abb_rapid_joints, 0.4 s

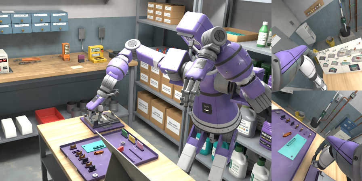R joints 71 108 -71 117 59 -37 55, 371 -496 97, -6 3 -100, 92 -38 -6, 12, tips 15 28 124, 17 65 126, 6 45 63, -10 42 56. L joints 125 25 -47 85 58 -114 43, 569 123 454, 0 -1 -100, -100 0 0, 96, tips 15 12 123, 21 -106 124, 4 -106 125, -13 -107 122. Torso joints 416. Base. Camera 1483 503 834, -78 -52 -35, -57 82 4
T_ROB_R: MoveAbsJ [71.5,107.9,-71.2,117.4,59.4,-37.1,55.3], vmax, fine, tool0;
T_ROB_R: g_MoveTo 11.8;
T_ROB_R: Set_thumb [15.3,27.9,123.9];
T_ROB_R: Set_index [16.8,64.8,125.6];
T_ROB_R: Set_middle [6.2,44.6,63.2];
T_ROB_R: Set_ring [-9.9,42.4,55.9];
T_ROB_L: MoveAbsJ [125.1,24.8,-46.8,84.8,58.5,-113.8,43.0], vmax, fine, tool0;
T_ROB_L: g_MoveTo 96.0;
T_ROB_L: Set_thumb [15.1,12.0,123.1];
T_ROB_L: Set_index [21.1,-105.7,124.2];
T_ROB_L: Set_middle [4.0,-106.2,125.3];
T_ROB_L: Set_ring [-12.5,-106.9,121.5];
Set_torso [416.3];
Set_base [0.0,0.0,0.0];

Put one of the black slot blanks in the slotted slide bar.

T_ROB_R: MoveAbsJ [68.4,125.6,-82.5,124.0,65.5,-21.6,47.8], vmax, fine, tool0;
T_ROB_R: g_MoveTo 0.0;
T_ROB_R: Set_thumb [18.9,48.0,117.8];
T_ROB_R: Set_index [19.0,43.5,118.2];
T_ROB_R: Set_middle [6.2,44.7,63.2];
T_ROB_R: Set_ring [-9.9,43.1,55.2];
T_ROB_L: MoveAbsJ [125.0,24.9,-46.9,84.9,58.4,-113.7,43.0], vmax, fine, tool0;
Set_base [-0.1,-0.1,0.0];
